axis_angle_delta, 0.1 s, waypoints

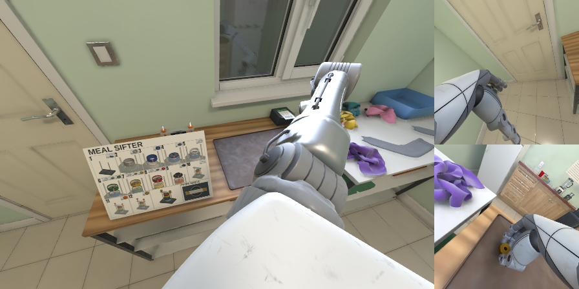R 50 -818 27, 0 0 -100, -80 59 0, 21, tips 16 32 134, 26 69 135, 7 69 135, -11 44 66. L 490 447 372, 0 0 -100, -100 0 0, 104, tips 9 10 133, 25 -112 135, 6 -113 135, -11 -113 131. Base. Head -51 45. Camera 103 -65 626, 44 -55 -71, -78 -62 0

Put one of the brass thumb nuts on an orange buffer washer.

right position: 0.0 0.0 3.3; gripper: 0.7; thumb: 0.1 1.1 -0.3; index: -0.1 -0.6 -0.2; middle: 0.0 -0.6 -0.2; ring: 0.0 0.1 -0.5
left position: 0.0 0.0 0.0; rotation: -0.81 -0.59 -0.02 0.1
base: 0.0 0.0 0.0
head: 0.2 0.0
